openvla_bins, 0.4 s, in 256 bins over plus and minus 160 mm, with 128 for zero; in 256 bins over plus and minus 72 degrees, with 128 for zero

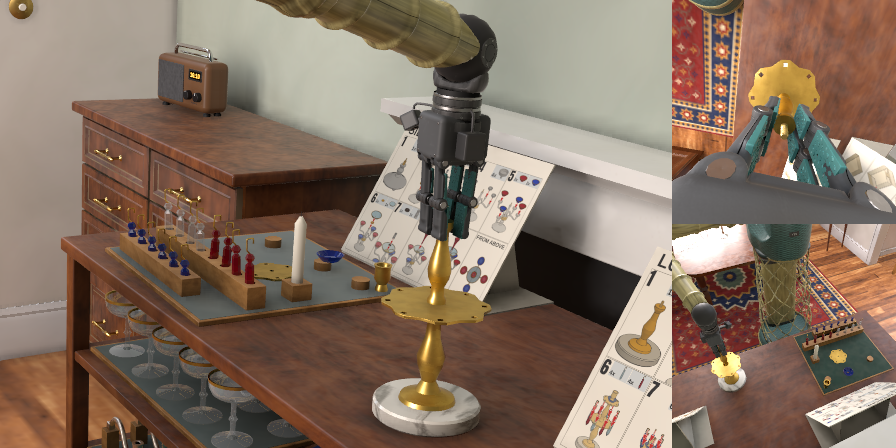R 144 -3 1490, -8 96 27, 86 -7 50, 22. Base. Camera 657, 7 -96 -26

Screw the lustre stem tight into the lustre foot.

128 128 128 121 202 148 0 128 128 128
